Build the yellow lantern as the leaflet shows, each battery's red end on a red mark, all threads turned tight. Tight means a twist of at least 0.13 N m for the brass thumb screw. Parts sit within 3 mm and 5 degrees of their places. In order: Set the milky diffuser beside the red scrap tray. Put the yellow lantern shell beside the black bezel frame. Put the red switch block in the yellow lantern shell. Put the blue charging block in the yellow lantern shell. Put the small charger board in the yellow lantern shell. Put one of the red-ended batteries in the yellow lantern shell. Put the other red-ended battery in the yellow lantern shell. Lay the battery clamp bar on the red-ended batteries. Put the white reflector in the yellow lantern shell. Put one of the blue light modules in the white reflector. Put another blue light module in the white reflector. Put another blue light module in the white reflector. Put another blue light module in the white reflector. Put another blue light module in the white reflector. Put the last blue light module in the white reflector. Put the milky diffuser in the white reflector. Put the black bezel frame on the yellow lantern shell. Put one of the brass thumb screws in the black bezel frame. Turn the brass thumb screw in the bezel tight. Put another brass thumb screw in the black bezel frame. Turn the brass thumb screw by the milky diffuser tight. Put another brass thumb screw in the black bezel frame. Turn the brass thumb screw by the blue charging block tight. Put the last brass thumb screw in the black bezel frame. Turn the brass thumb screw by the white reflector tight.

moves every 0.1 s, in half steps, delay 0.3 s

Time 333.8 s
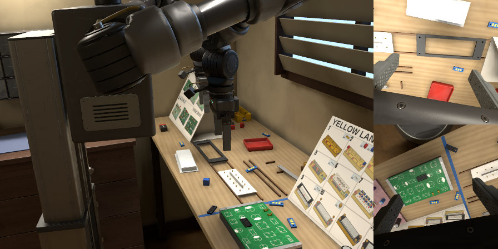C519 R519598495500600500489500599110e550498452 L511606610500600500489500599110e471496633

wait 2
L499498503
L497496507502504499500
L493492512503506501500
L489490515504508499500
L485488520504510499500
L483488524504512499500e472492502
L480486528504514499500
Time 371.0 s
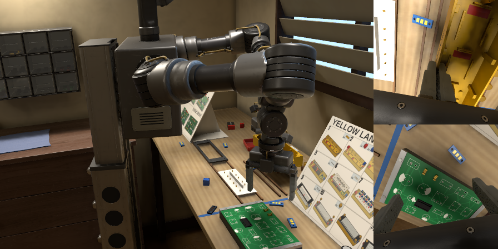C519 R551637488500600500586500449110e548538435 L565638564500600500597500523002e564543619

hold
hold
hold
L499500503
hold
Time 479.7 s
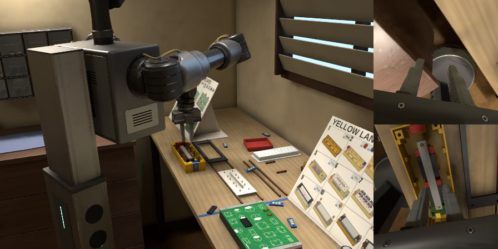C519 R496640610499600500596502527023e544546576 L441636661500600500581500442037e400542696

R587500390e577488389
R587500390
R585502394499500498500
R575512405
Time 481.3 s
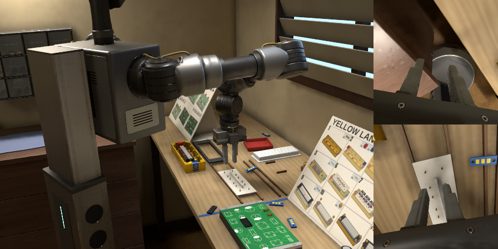C519 R531646566500600499596500526023e572550531 L441636660500600500581500442037e400542696

R500540500
R500526500e498516504
hold
hold
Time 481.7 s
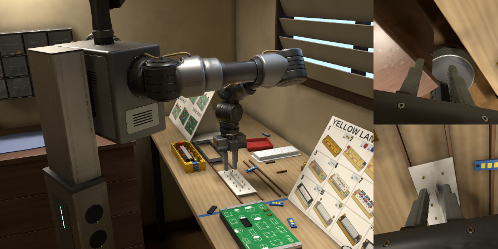C519 R531654566500600500596500526023e572556532 L441636660500600500581500442037e400542696

hold
hold
R500500500500500500477
hold
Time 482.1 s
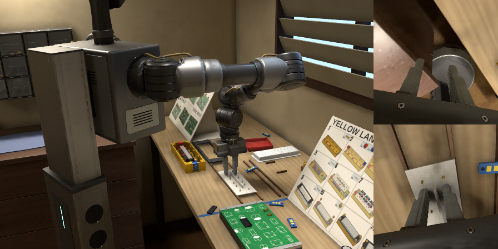C519 R531658566500600500596500526023e572558532 L441636660500600500581500442037e400542696

hold
hold
hold
hold
hold
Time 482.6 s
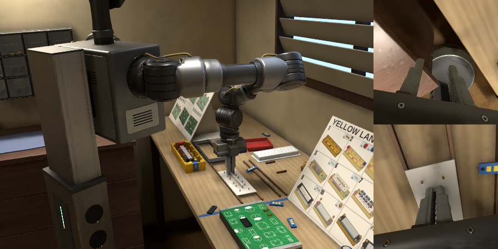C519 R531658566500600500596500526003e572559532 L441636660500600500581500442037e400542696

hold
R500472500
R498442501
R489414515
R474410533
R449432567
R426462597e447466621
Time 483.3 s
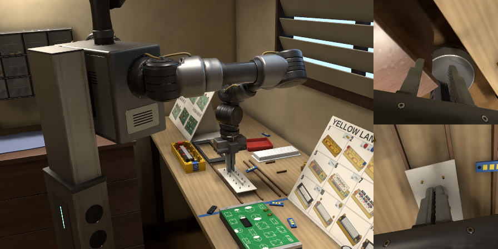C519 R532653566500600500596499526003e572555532 L442636660500600500581500442037e400542696

R411488614e432490638
R407496622e421494636
R404500622e416502625
R404500622e408504617
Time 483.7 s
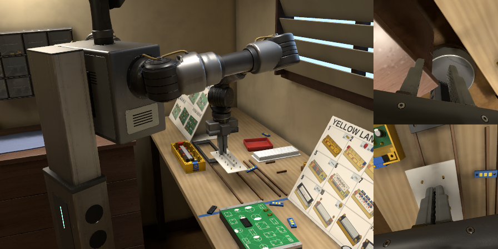C519 R521640579500600500596500526003e563544552 L441636660500600500581500442037e400542696

R406500620e406508603
R410502620e397510595
R420516606501498502500e408518578
R432534585
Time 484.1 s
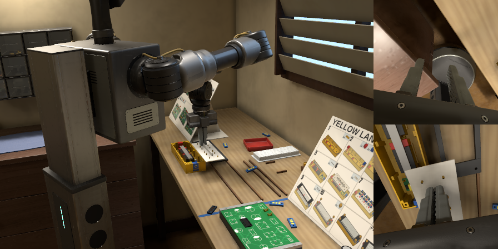C519 R504640602500600500596500526003e546545574 L441636660500600500581500442037e400542696

R460542552
R484544523
R501530504
hold
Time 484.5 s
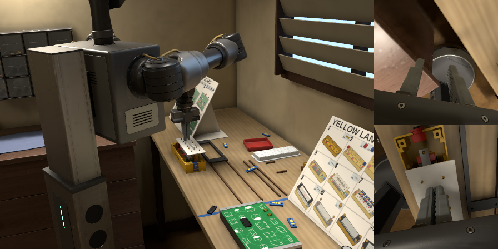C519 R490643619500600499596500527003e533548585 L441636661500600500581500442037e400542696

hold
hold
hold
hold
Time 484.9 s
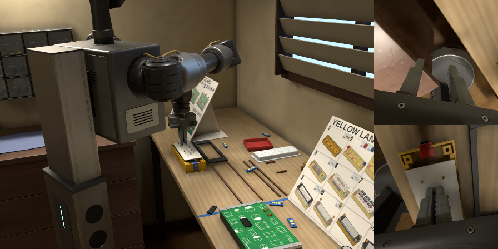C519 R488649622500600500596500527003e530553587 L441636660500600500581500442037e400542696

R502502499
R500504500
R499506498
R499506498
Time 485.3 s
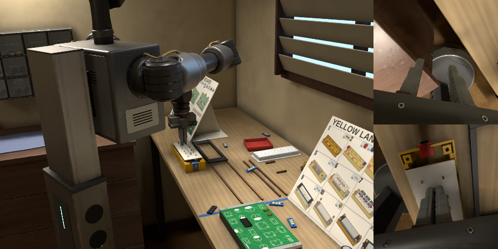C519 R488649622500600500596500527003e530553587 L441636660500600500581500442037e400542696

hold
hold
R500502500
R500504500
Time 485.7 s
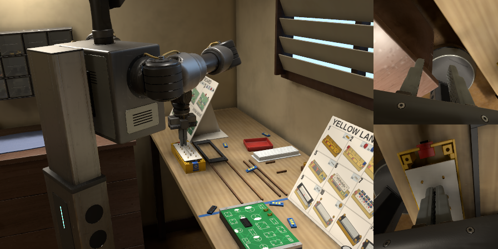C519 R488650622500600500596500527003e530553587 L441636661500600500581500442037e400542696

R500506500
R500508500
R500510500
R500508500
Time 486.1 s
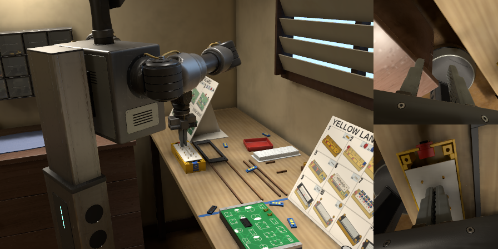C519 R488650622500600500596500527003e530554587 L441636660500600500581500442037e400542696

hold
R500500500
hold
hold
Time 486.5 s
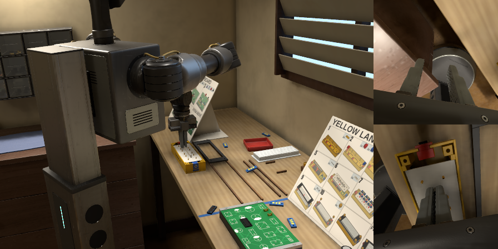C519 R488652622500600500596500527003e530555587 L441636660500600500581500442037e400542696

hold
hold
hold
R499500498500502500511
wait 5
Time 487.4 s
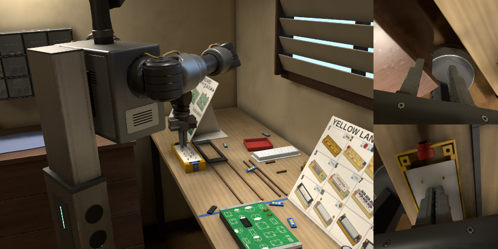C519 R488652622500600500596500526010e530555587 L441636660500600500581500442037e400542696

R502472499
R508446494501500497507
R538434474503500493500
R571446449503502491515
R603468424504502488500
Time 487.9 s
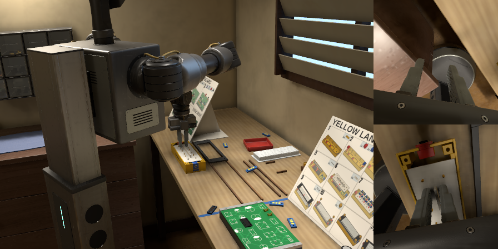C519 R488649622500600500597500526014e530554587 L441636661500600500581500442037e400542696

R618486414504504485508e582466429
R625498410506504484500e573454426
R625500410505504482509e569458424
R623498411505504482500e569468416
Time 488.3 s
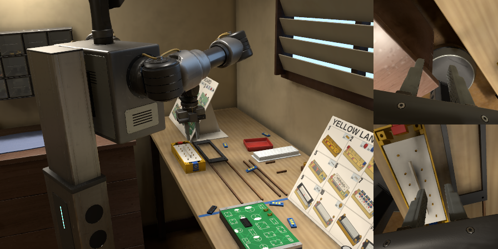C519 R505640610508600503596492525037e543544577 L441636660500600500581500442037e400542696

R623498411503504483508e570484408
R625500410506504484500e570490396
R621502412506502484505
R608514421504502485500
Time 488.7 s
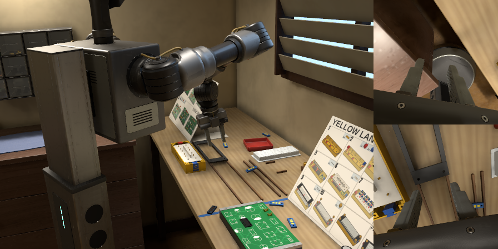C519 R528640594519598506596480522054e556538561 L441636661500600500581500442037e400542696

R592526432504502488500
R558536458502502492500
R531538479
R509528496
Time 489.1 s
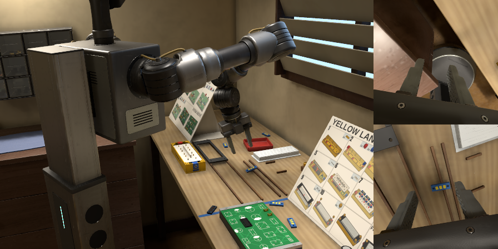C519 R549642579528596509594471520059e568539542 L441636660500600500581500442037e400542696

hold
R498502501
hold
hold
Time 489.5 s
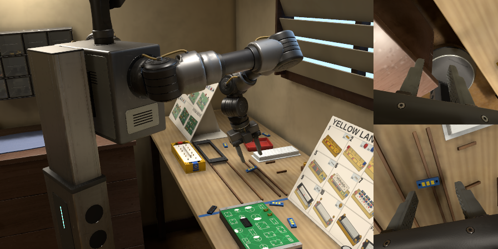C519 R553647576529595509593469519059e569544539 L441636661500600500581500442037e400542696

R496508498502500499497
R493516497502502499493
R491524497
R492528498500502500493
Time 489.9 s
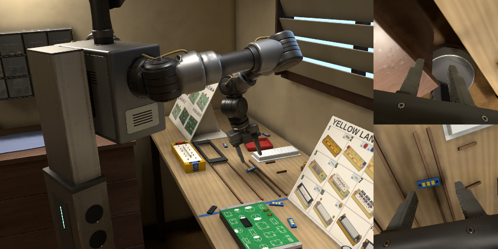C519 R552648576530595509593469519059e569544539 L441636660500600500581500442037e400542696

R497536499
R504542502
R508536502e507542488
R508526502e508540483
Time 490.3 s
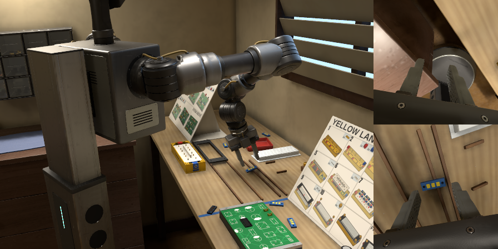C519 R551653575530595509593469518050e569549541 L441636660500600500581500442037e400542696

R504514499e507522488
Re502508496
hold
hold
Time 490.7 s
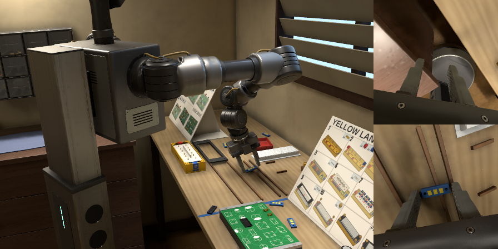C519 R552658576530595509593469518050e570555539 L441636660500600500581500442037e400542696

hold
R500502500500500500460
R500502500500500500460
R500500500500500500460
R500500500500500500490
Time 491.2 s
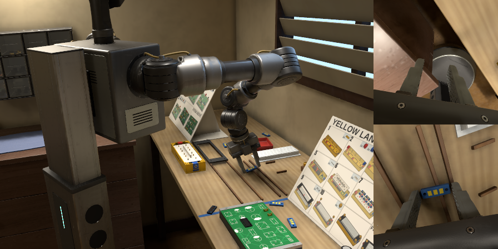C519 R552658576530595509593469518050e570556539 L441636660500600500581500442037e400542696

R500500500500500500490
R500500500500500500490
hold
hold
hold
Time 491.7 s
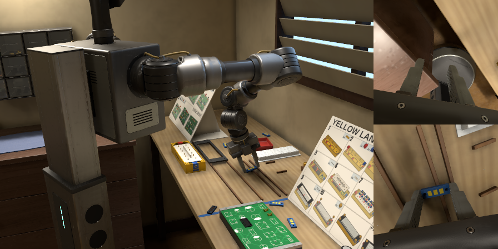C519 R552659576530595509593469518043e570556539 L441636660500600500581500442037e400542696

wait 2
R500476500
R498450501
R492422503501504502500
R483412504502512503500
R459424511506528508500
R434448521509544513500
R414476527511558516500e465472570
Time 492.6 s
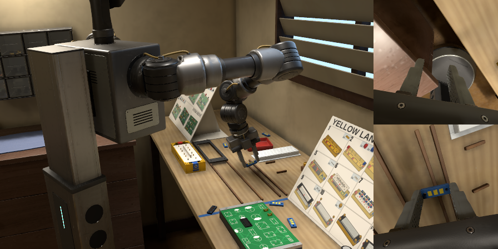C519 R551649576529595509594469516043e570547538 L441636660500600500581500442037e400542696

R407492530511564519500e453468583
R402498531509568520500e450474583
R401500529508568519500e453488576
R403500528508568519500
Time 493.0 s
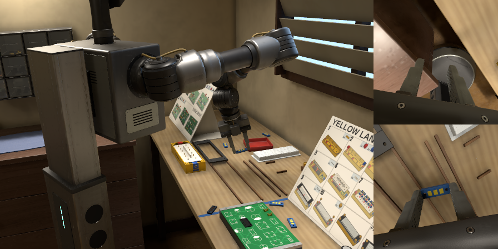C519 R539640580524597508596477487043e564540549 L441636660500600500581500442037e400542696

R403502528507568517500
R404500530505568518500
R402500531502568518500
R404500530501568516500
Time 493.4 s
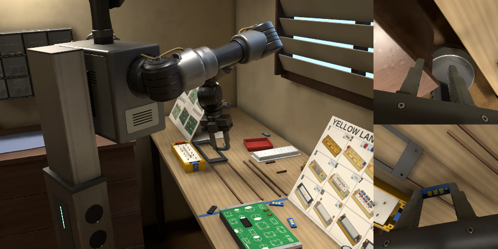C519 R521640585515599505583490446043e556539562 L441636660500600500581500442037e400542696

R406504528500568514500
R418516525499560513500
R430530519498548511500e467534537
R459538514500530507500
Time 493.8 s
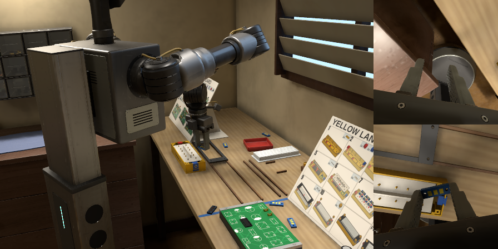C519 R503640591506600502553498415043e547542573 L441636660500600500581500442037e400542696

R482538505
R496524501
R501512497500500500500
hold
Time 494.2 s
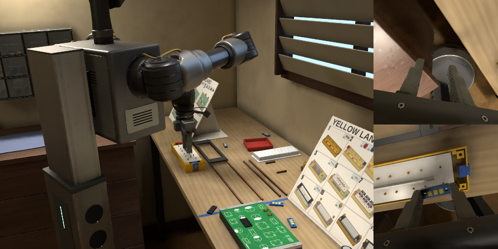C519 R492645594500600500527500404043e542548578 L441636661500600500581500442037e400542696

R500500500
hold
hold
R500502500497500499500
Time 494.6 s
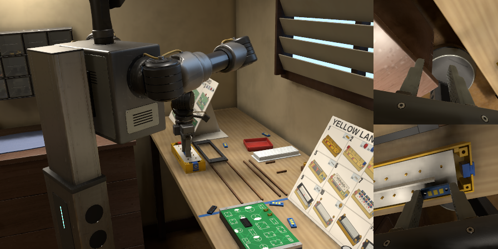C519 R492648594500600500527500404043e542550578 L441636660500600500581500442037e400542696

R500506500
R500508500497500499500
R500508500
R500506500
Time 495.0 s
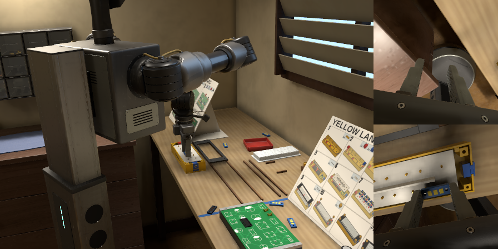C519 R492648594500600499527499404043e542550579 L441636660500600500581500442037e400542696

R500504500
R500502500
R498502501
hold
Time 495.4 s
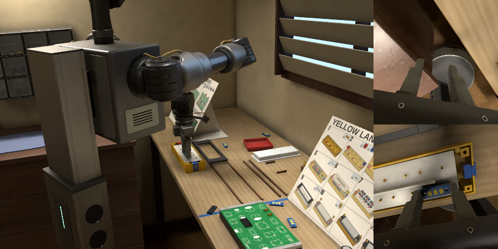C519 R492649594501600498527498404043e542551579 L441636660500600500581500442037e400542696

R500504500
R502506499
R502510499
R500510500
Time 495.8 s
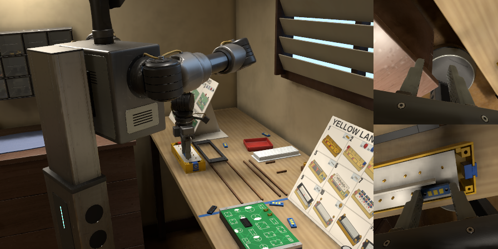C519 R491650595501600498527498404043e541552579 L441636660500600500581500442037e400542696

R500510500
hold
R500500500
hold
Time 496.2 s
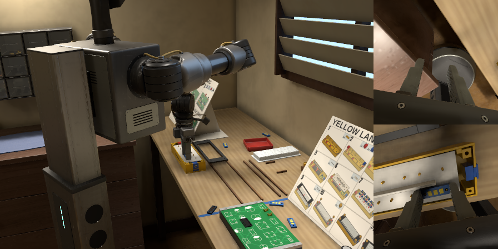C519 R492651595501600499527499404043e542553579 L441636660500600500581500442037e400542696

hold
hold
R499500498
hold
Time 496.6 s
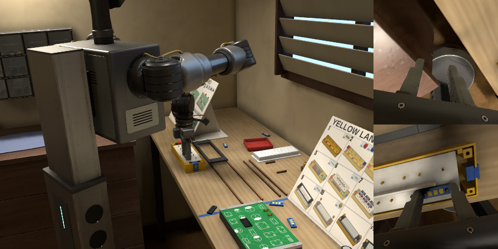C519 R492651595501600499527499404043e542553579 L441636660500600500581500442037e400542696

R499500498500500500510
R500500500500500500504
hold
hold
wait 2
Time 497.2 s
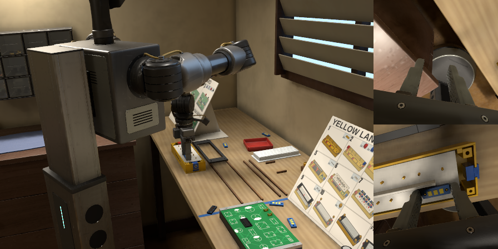C519 R491651595501600499527499404047e542553579 L441636660500600500581500442037e400542696

R502472499
R507446507500502500503
R532434536500504500500
R561448567500508500505
R586470597500512500500
R596488609500512500503e509482489
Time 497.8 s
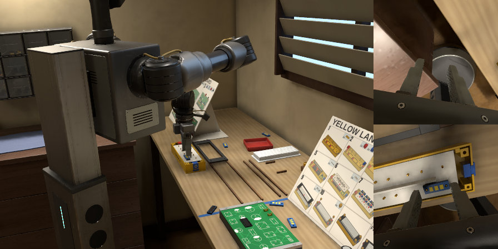C519 R492645595500600499526499403049e542549578 L441636660500600500581500442037e400542696

R602498614500512500500
R604500616503512501503
R601500615503514501500
R600506614503514501500
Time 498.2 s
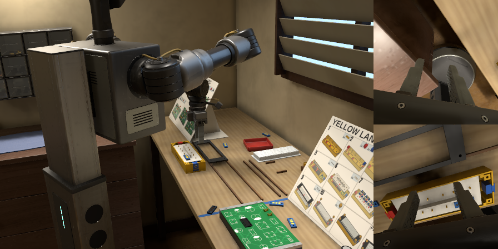C519 R508640613500600498520498402055e545543575 L442636660500600500581500442037e400542696

R588522600502512499500
R573540581503508498500
R544552550
R521548524503502498503
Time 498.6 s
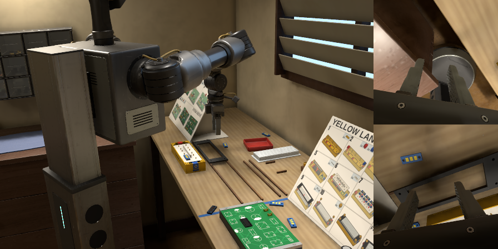C519 R528641636499600499510499401058e538546581 L441636660500600500581500442037e400542696

R505532507
hold
hold
hold
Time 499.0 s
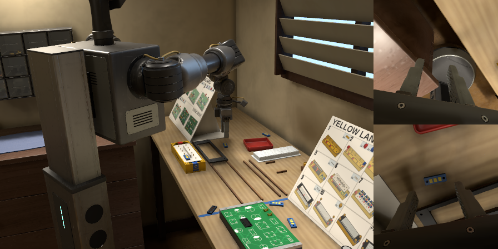C519 R534649643499600500508500400061e532555586 L441636661500600500581500442037e400542696

R500502500
hold
hold
hold
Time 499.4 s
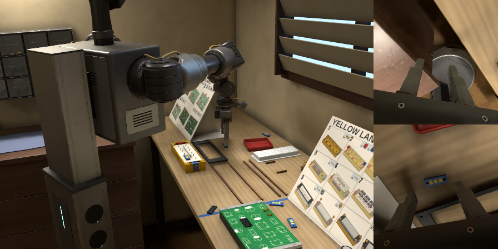C519 R534650643500600500508500400061e532555586 L441636661500600500581500442037e400542696

R499518498
R499536498
R499550498
R501548502
R500540500
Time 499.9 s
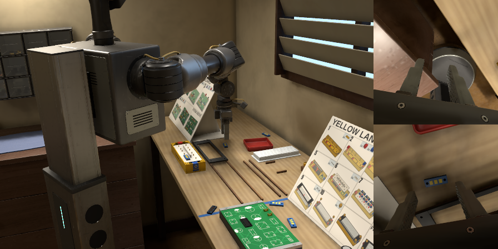C519 R534650643500600500508500400061e532555586 L441636660500600500581500442037e400542696

R500526500
R500512500
hold
hold
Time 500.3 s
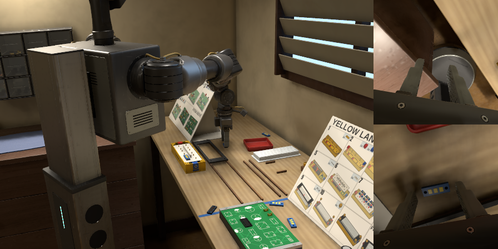C519 R534660643500600500508500400061e530563587 L441636661500600500581500442037e400542696

hold
R500500500499500498460
R502500499499500498460
R499500498500500500460
R502500499500500500460
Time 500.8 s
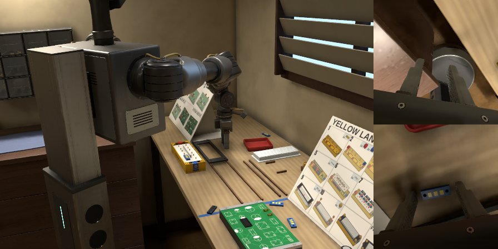C519 R534661643500600500508500400061e529564587 L441636660500600500581500442037e400542696

R500500500500500500460
R500500500500500500490
R499500498500500500490
R500500500500500500490
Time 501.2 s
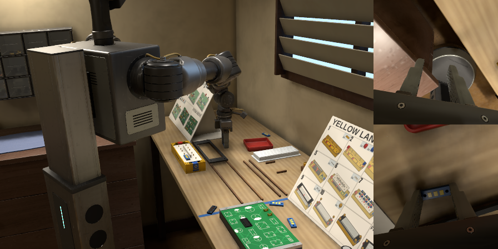C519 R534661643500600500508500400043e529564587 L441636660500600500581500442037e400542696

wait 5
R500472500
R499442498
R497410495
R485404486498498501500
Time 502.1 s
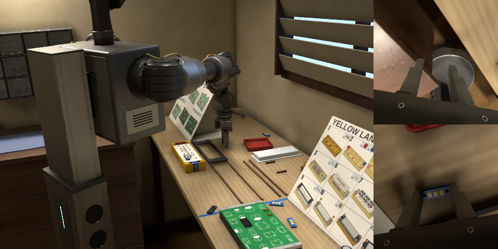C519 R534661643500600500508500400043e529563587 L441636660500600500581500442037e400542696

R458418463498494501500
R425442437498488501500
R400470414498486501500
R390486406499484503500
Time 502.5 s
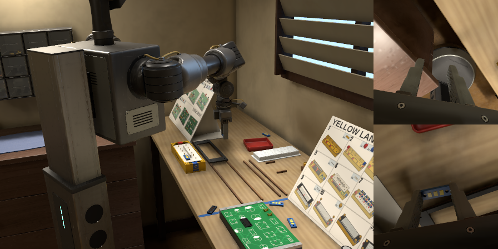C519 R533648642501600500508500400043e533553585 L441636660500600500581500442037e400542696

R384498402499484503500
R387502405498484501500e505492497
R401518415498486501500e488490511
R418532430498490501500e476502519
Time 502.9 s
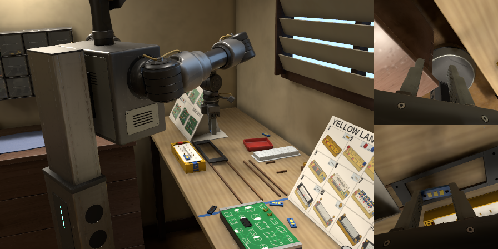C519 R514640626500600500518500402043e543546577 L441636660500600500581500442037e399542696

R451546456498494501500e486524515
R475544478e488536511
R495528496
R499516498
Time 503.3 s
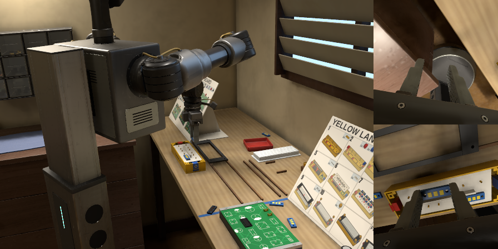C519 R497643612500600500526500403043e540547580 L441637660500600500581500442037e400542696

hold
hold
hold
hold
